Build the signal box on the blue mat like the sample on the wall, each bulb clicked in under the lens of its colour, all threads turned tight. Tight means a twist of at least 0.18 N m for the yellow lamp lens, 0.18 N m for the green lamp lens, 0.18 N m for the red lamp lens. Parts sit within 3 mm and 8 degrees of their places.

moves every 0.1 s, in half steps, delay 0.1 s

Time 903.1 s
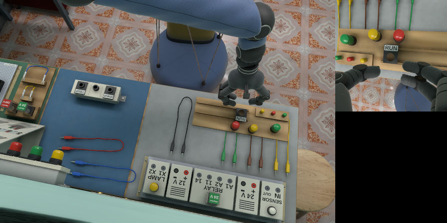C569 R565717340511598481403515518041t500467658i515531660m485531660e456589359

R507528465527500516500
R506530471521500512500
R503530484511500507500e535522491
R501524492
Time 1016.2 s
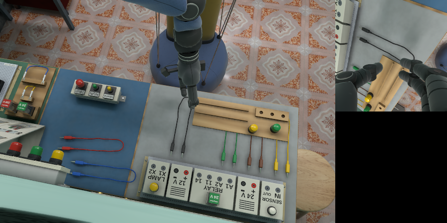C569 R523705340509595469469532590036t500470677i515528678m485528678e419575375

R597508482492412521500e576498470
R597508482490412521500
R597506482488414521500
R595508484488414521500
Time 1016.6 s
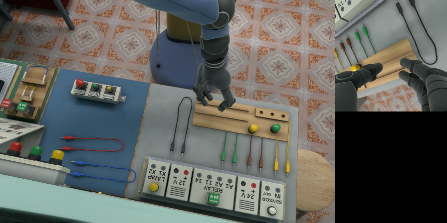C569 R543707336513594470417527549036t500470677i515528678m485528678e438574369

R595508484488414521500e579498482
R595508482486414521500e581496485
R589506483485420519500e577494490
R573506486489434515500e562496493
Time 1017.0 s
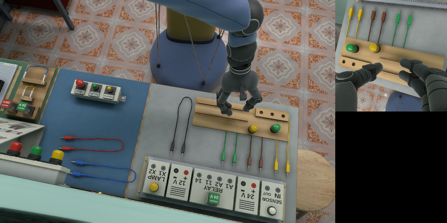C569 R561709333516594470401515496036t500470677i515528678m485528678e452573366

R553502490491450511500
R528500496494472504500
hold
R500498502
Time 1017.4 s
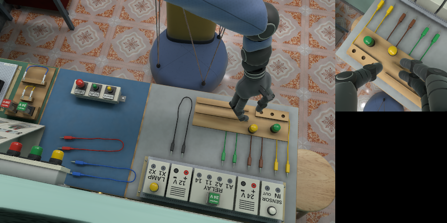C569 R570709331518594470407507465036t500470677i515528678m485528678e463572366

hold
hold
hold
R502500502
hold
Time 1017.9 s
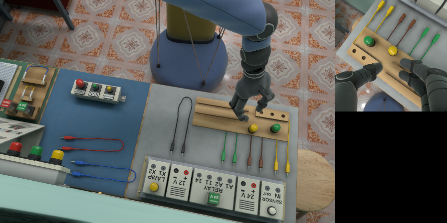C569 R570710331519594470406508465036t500470677i515528678m485528678e463572366

hold
hold
R507506489
R514516473
R519524460
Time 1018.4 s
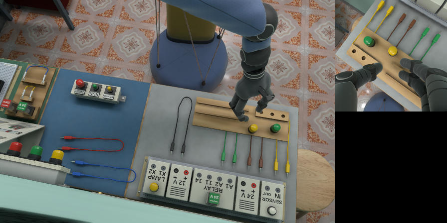C569 R571711329519594470406508466036t500470677i515528678m485528678e464574364

R521526458
R518528469
R511526481
R507524491
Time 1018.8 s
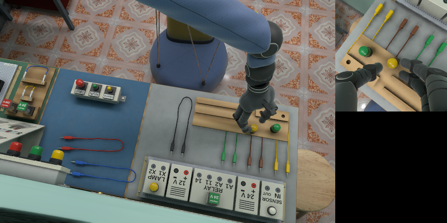C569 R574716322518594471406508466036t500470677i515528678m485528678e467579362

R506522496
R504516500
hold
hold
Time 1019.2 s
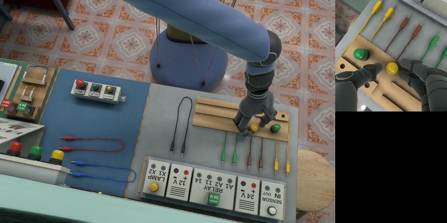C569 R575721320519594470406508466036t500470677i515528678m485528678e469583360

hold
hold
Rt500505500i500495500m500495500
Rt500506500
Rt500506500i500495500m500495500
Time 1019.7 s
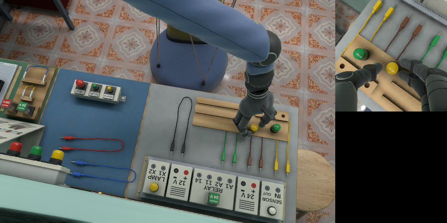C569 R575721320519594470406508466034t500471677i515528678m485528678e469583360

Rt500506500i500495500m500494500
Rt500506500i500495500m500495500
Rt500506500i500495500m500494500
Rt500501500i500498500m500499500
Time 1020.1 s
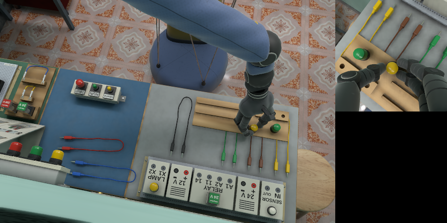C569 R575721320519594470406508466020t500478677i515521678m485521679e469583360

Rt500504498i500497499m500497499
Rt500507497i500495498m500495498
Rt500509496i500494497m500493497
R502494502
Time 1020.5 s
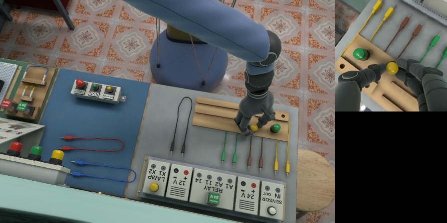C569 R575721320519594470406508466018t500480677i515520678m485520678e469583360

R500478504t500508497i500493498m500493498
R495460508
R479446514498500502500e478460520
R461442517498498504500e464454525
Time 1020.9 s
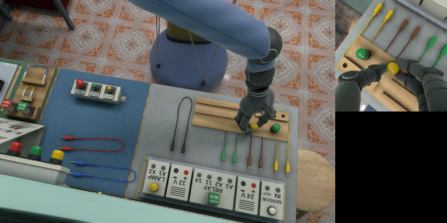C569 R574717321519594470406508466017t500481676i515521678m485519678e467580362

R439442521498494504500e444452529
R422444522498492506500e430452532
R414446523499492508500e425452536
R412448525501492508500e425456540
